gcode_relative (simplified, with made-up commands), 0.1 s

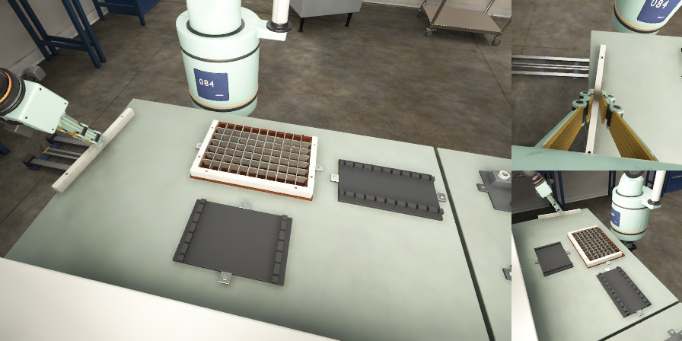R 494 -234 45, -43 4 -90, 10 100 0, 15. Camera 909 310 581, -60 -10 -79, -20 98 3

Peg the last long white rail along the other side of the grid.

G91 G1 X0.0 Y0.0 Z5.5 A0.0 B0.0 C0.0 S0.4
